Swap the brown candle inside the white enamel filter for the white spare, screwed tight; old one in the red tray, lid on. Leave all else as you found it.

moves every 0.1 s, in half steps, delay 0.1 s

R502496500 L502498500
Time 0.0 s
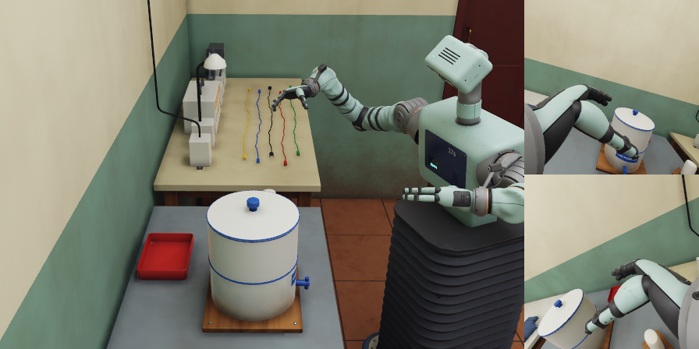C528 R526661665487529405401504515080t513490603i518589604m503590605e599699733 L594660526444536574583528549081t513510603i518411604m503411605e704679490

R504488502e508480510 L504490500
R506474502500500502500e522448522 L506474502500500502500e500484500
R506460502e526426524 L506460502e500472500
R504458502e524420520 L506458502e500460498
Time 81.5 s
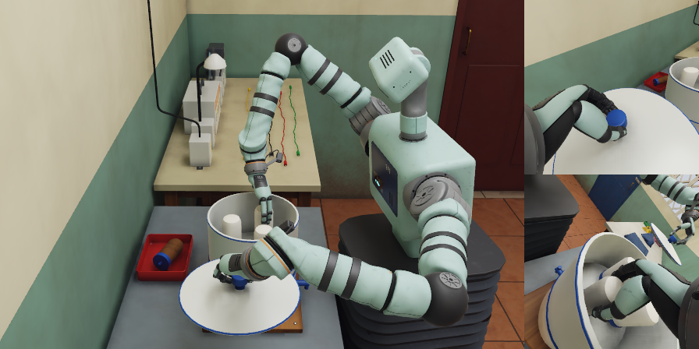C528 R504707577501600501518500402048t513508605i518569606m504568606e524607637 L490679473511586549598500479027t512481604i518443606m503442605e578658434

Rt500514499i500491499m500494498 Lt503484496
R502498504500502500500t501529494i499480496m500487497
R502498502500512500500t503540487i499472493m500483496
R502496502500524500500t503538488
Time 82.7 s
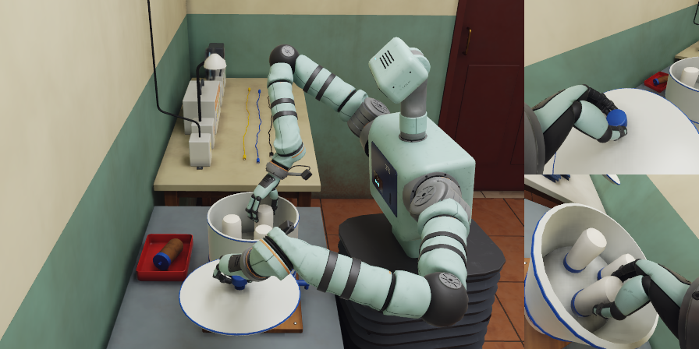C528 R504707577500600500408500460044t514511604i518567605m504567606e519619646 L490679473511586549598500479027t513482604i518443606m503442605e578659434

R502498504500604500500
R502496504502606502500
R502496506500606500500
R502498506500606500500
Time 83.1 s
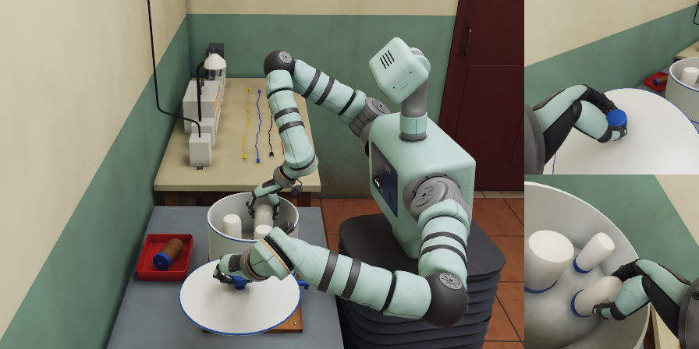C528 R504707577500600500404500529044t514511604i518567605m504567606e516617630 L490679473511586549598500479027t513482604i518443606m503442605e578659434

R504498506500604500500
R504498504500604500500
R504498504500604500500
R504498504500604500500
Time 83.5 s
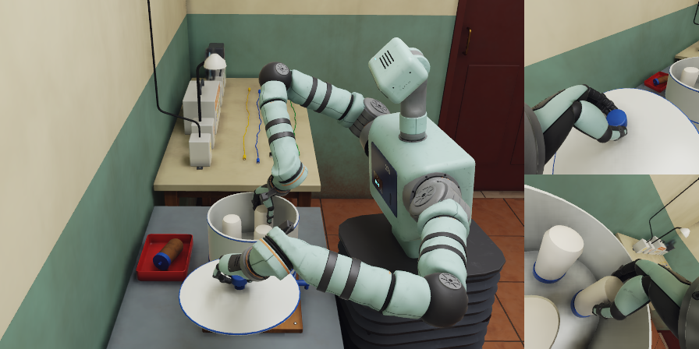C528 R504707577500600500464500593044t515510604i518567605m504567606e512624616 L490679473511586549598500479027t513482604i518443606m503442605e578658434

R504498504500604500500
R504498504500604500500
R504498504498604500500
R504498504498604500500t500540486
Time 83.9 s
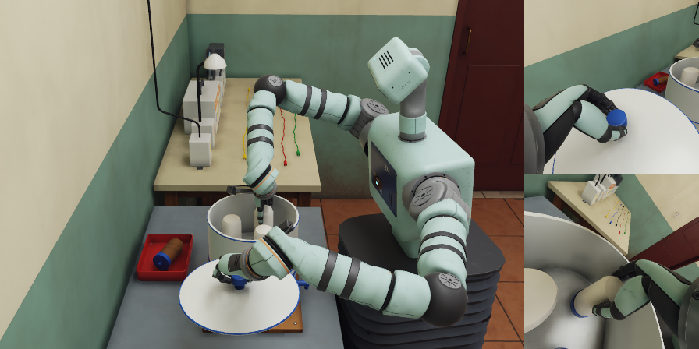C528 R504707577500600500543500590044t515510604i518567605m504567606e508633619 L490679473511586549598500479027t513482604i518443606m503442605e579658434

R502498504500604500500
R502498504500604502500e487568560
R504498502500604502500
R502498504498606500500
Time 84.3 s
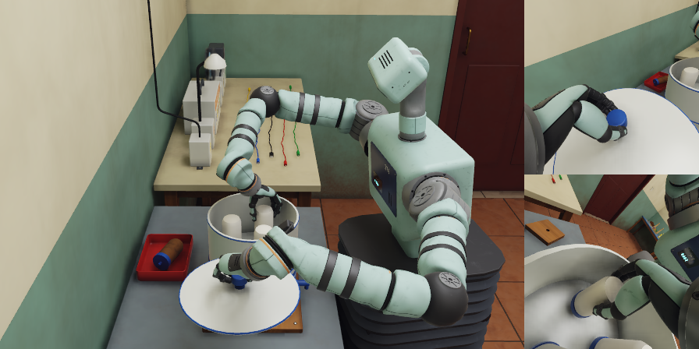C528 R504707577500600501595500532044t513510604i518567605m504567606e506646632 L490679473511587549598500479027t513482604i518443606m503442605e579658434

R502498504498606502500
R502498502500604502500t501538488i500477494m500485495
R502498502500604500500t503538488i500476494m500484495
R500498502498606500500t503540486i499475493m500483495
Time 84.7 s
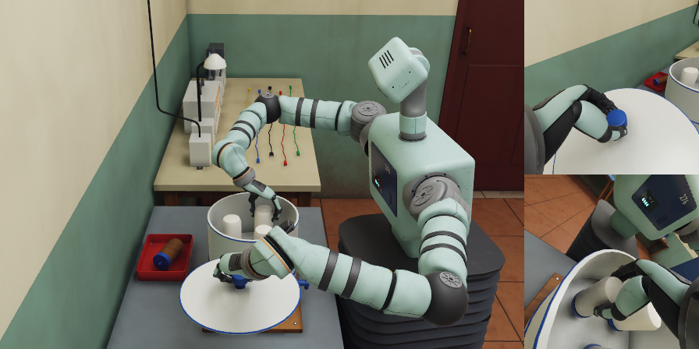C528 R504708577500600501593500464044t512510604i519567605m504567605e509655646 L490679473511586549598500479027t513482604i518443606m503442605e579658434

R500498502500608500500
R500498504500604502500
R500498502500594502500
R498498502498582500500t509540487
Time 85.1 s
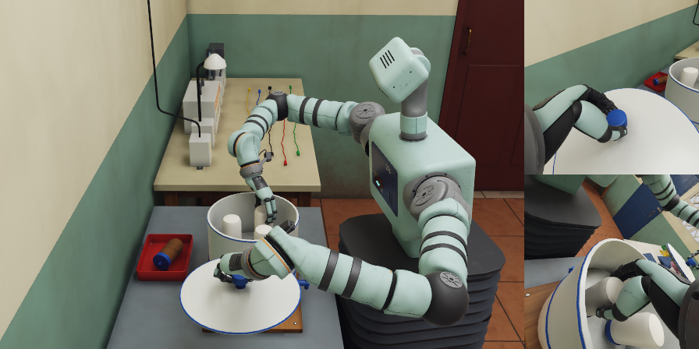C528 R505708577500600501540501408043t507511604i519566605m504568605e517660664 L490679473511586549598500479027t513482604i518443606m503442605e578659434

R496496502498560502500
R494496502500536502500t516539487i497476494m499480494
R494496502500520502500t520539487
Rt523539487
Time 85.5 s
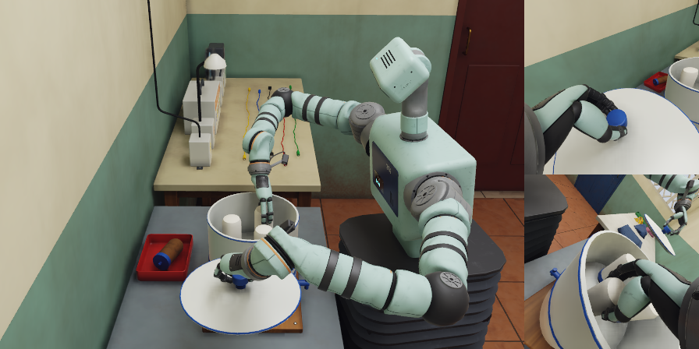C528 R505708577502600500504499400041t499512602i522564605m504568606e521659670 L490679473511586549598500479027t513482604i518443606m503442605e578659434

Rt524540486
Rt525540486i494477493
Rt518531493i495481495m499485496
R494496504502500502500t508511500i498494499m500495499
R494496504502494502500t499500500i500501500m500501500
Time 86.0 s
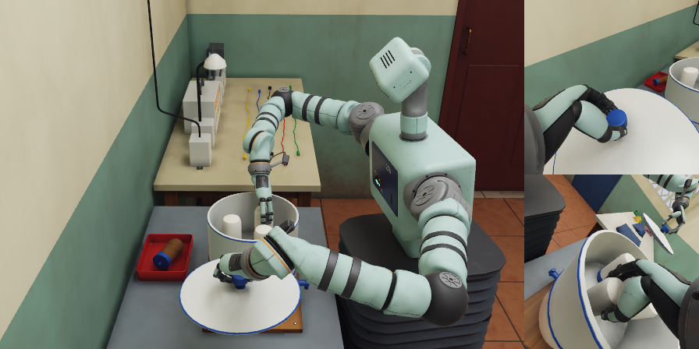C528 R505708577502600499503499400041t500512603i523564605m504568605e522659670 L490679473511586549598500479027t513482604i518443606m503442605e578659434

R494496504502492504500t500499500i500501500m500501500
R496496504502490504500t499499499i500502500m500502500
Rt499498499i499501500m500502500
Rt502494500i498504500m500505500 L504494504
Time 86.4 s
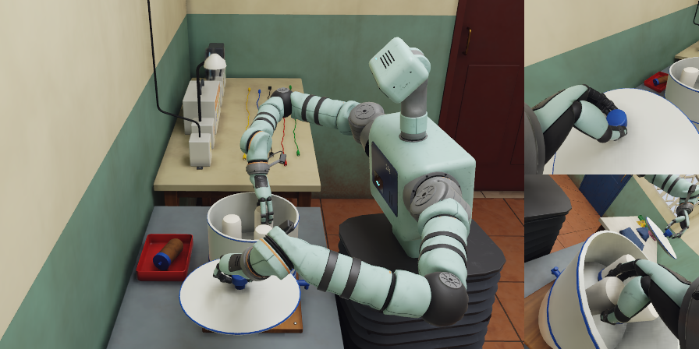C528 R504707577501600500511500401046t500510602i524567605m504571606e521659669 L490679473511586549598500479027t513482604i518443606m503442605e578659434

R500486502t507490501i498510500m500510500 L504494514
R502470502t510488502i495516500m499513500 L504494528
R502448504t509492501i495512499m499509499 L507494552
R502430504t507497501i496504500m499503500 L507494576
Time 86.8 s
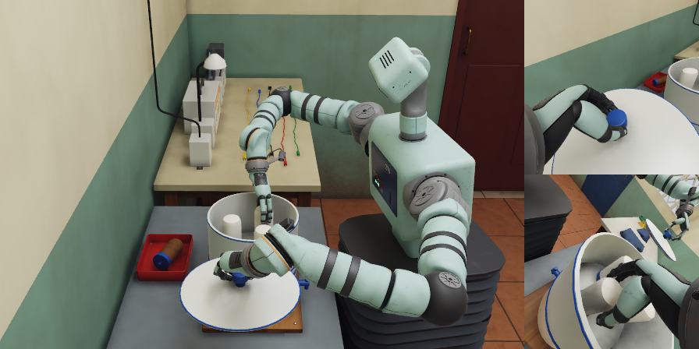C528 R504703577500600500511500401068t506499604i521580606m504581606e521656670 L490679477511587549598500479027t513482604i518443606m503442605e578658434

R500416508i498498500m500498500 L510492594
R498412520500500504500m500497500 L510492606502500500500
R491424546502500510500t502501500 L510492610
R483440574502500516500 L510492610
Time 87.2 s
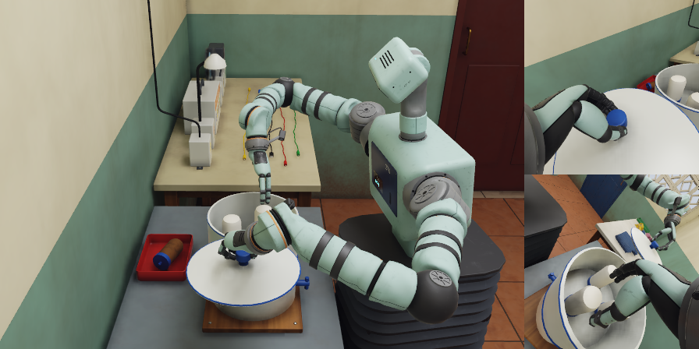C528 R504688579499600500511501401070t511498604i518580605m504581605e522649671 L492678495511586549598500479027t513482604i518443606m503442605e573659435

R478460594502500520500 L510492610
R474478606504500522500 L510492610
R472484610506500524500 L510492610502500500500
R474486608504500524500 L510494608
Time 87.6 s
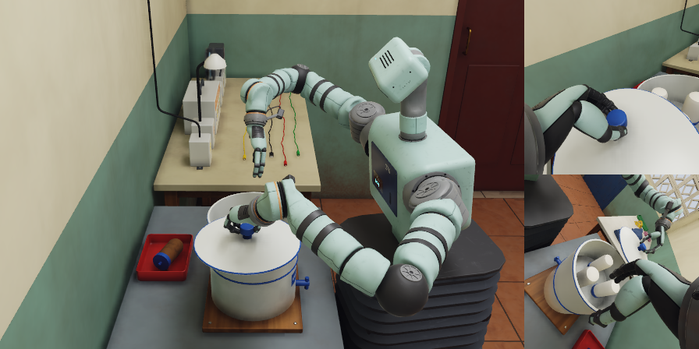C528 R498679598484599502511504401068t513499604i518580605m504580605e536643682 L493678519511586549598500479027t513482604i518443606m503442605e562659441

R474486608504500524500 L510494606
R472486608506500526500 L510494604
R474486604506500524500 L510496596502500502500
R478486596504500522500 L507502584
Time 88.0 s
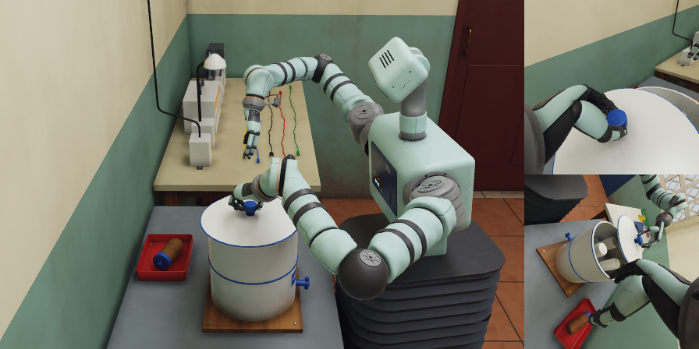C528 R490675626464593506509510401068t513499604i518580605m504580605e559636692 L495677546511586550598500478027t513482604i518443606m503442605e543658455

R483488570504500516500 L507506568502500500500
R491492542504500510500 L507510556
R496496518502500506500 L505516540
L504520526
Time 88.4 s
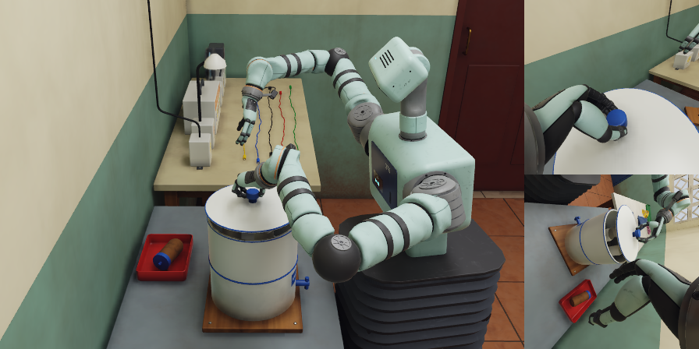C528 R486674639455589508509513401068t513499604i518580605m504580605e565633693 L496680560511586550598500478027t513482604i518443606m503442605e537659463

L504520512
L504520502
L504520498
L502518496
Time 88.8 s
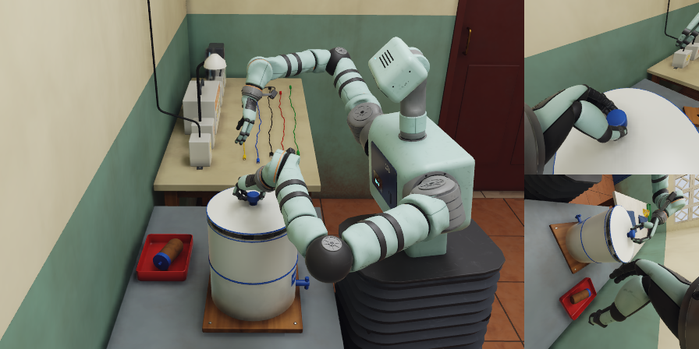C528 R486674640454588508508513401068t513499604i518580605m504580605e566633693 L496685564511586551598500479027t513482604i518443606m503442605e535663466

L502514498
R502496498 L502508498
L504502498
hold
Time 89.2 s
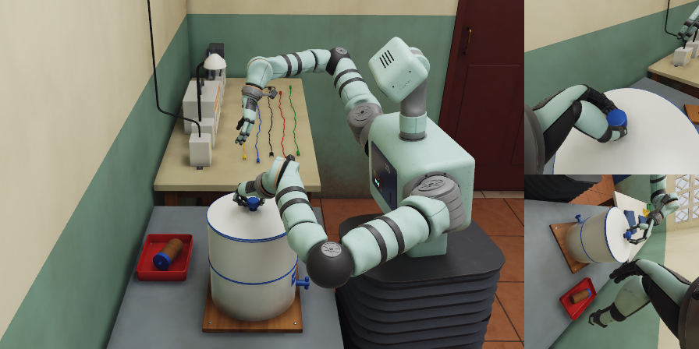C528 R486674640454588508508513401068t513499604i518580605m504580605e566633693 L496689564511586551598501478027t513482604i518443606m503442605e535666466

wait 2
L502498498i499512496m500504499
hold
R504496494
hold
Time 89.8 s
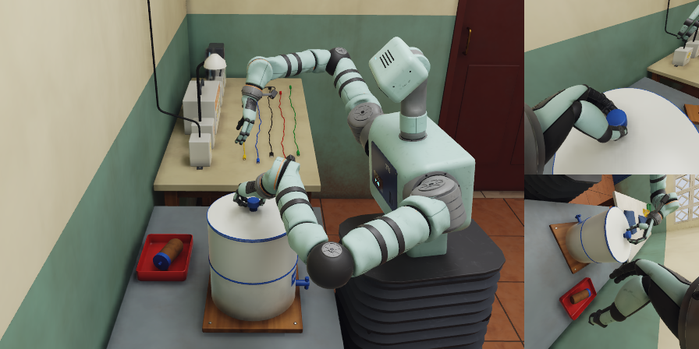C528 R486674640454588508508513401068t513499604i518580605m504580605e566633693 L496689564511586551598500478027t513482604i517443605m503442605e535666466

hold
hold
Lt501489498i500508498m500503499
L502496498500498500500t500497500i500502500m500501500
Lt500501500i500499500m500499500
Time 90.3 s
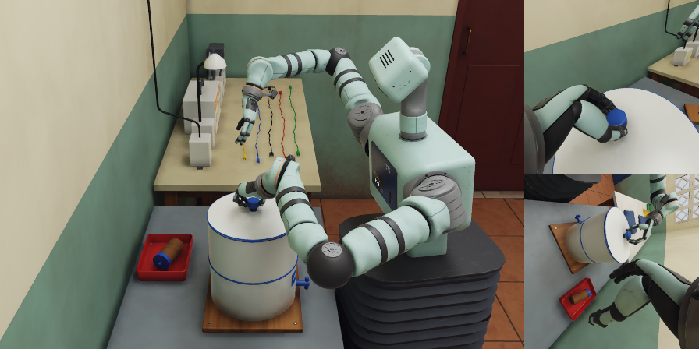C528 R486674639454588508508513401068t513499604i518580605m504580605e565633693 L496689564511586551598500479027t513482604i517443605m503442605e535666466

Lt500501500i500498500m500498500
Lt500502500i500498500m500497500
Lt500502500i500498500m500497500
L502488496t500507500i500492500m500493500
L502478494t500511500i500487500m500488501
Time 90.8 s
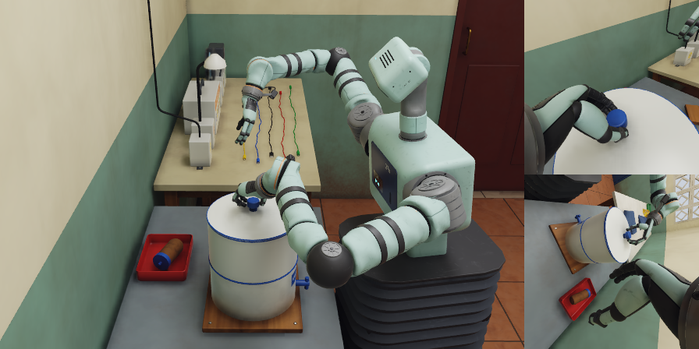C528 R486674639454588508508513401068t513499604i518580605m504580605e565633693 L496689564510586551598500479033t513485605i517440605m503439605e535666466

L502462488t500512500i500485500m500486501
L502448480500502500500
L509438468500506500500
L519436456500510500500
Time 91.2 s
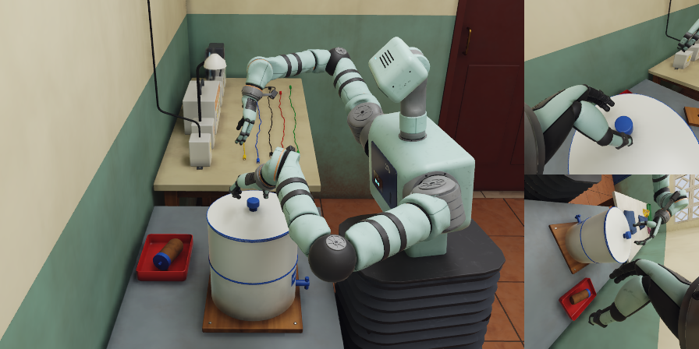C528 R486674639454588508508513401068t513499604i518580605m504580605e566633693 L497678560511586550597500477060t513497605i517424606m503425606e537658462

L537446441500514502500e539480451
L555458429500520502500e555490441
L563468423498526500500e565490439
L565472423500526498500e573494439
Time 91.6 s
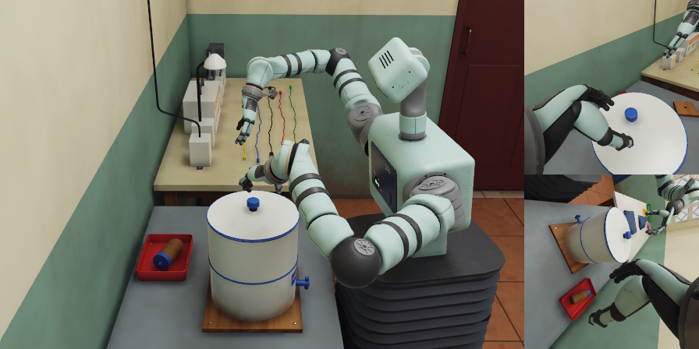C528 R486674639454588508508513401068t513499604i518580605m504580605e566633693 L507669545517586548593501464061t513498605i517424606m503424606e549654450

L565474425500526498500e575498445
L561476431500524498500
L545482449500518498500
L529488467500512498500
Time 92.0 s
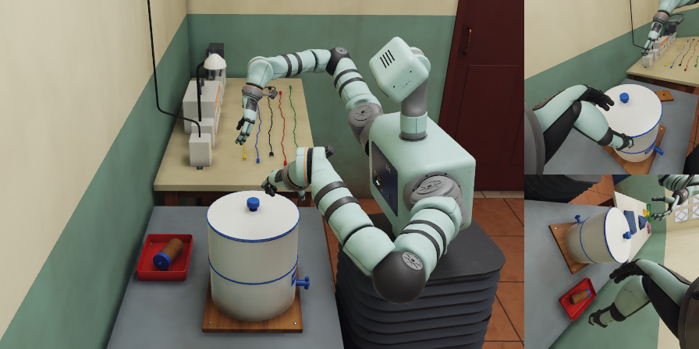C528 R486674639454588508508513401068t513499604i518580605m504580605e565633693 L518664532525586545587501450061t513498605i517424606m503424606e561653441

L516494484500508498500
hold
hold
hold
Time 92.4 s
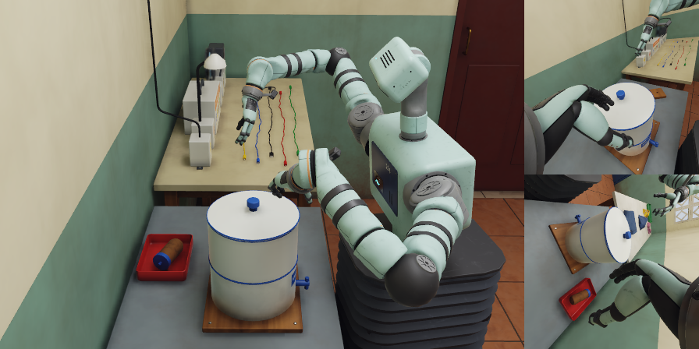C528 R486674639454588508508513401068t513499604i518580605m504580605e565633693 L521664529527586544584501446061t513498605i517424606m503424606e566653439

hold
hold
L502498496
hold
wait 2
